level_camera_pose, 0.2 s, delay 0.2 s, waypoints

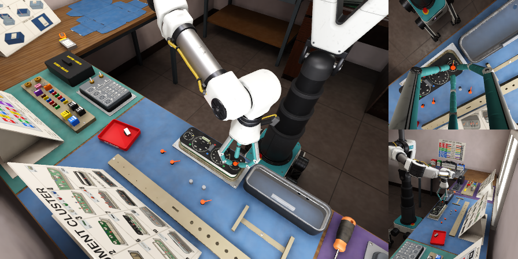R 133 607 353, 0 100 0, -24 0 -97, 23, tips 0 -18 199, 15 9 199, -16 9 199. Base. Camera 684, 0 79 62, 100 0 0
R533652338500600500476500403023t500500500i500500500m500500500 B500500500

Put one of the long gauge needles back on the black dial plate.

R518650322500600500460500408037t500494500i507503500m494503500
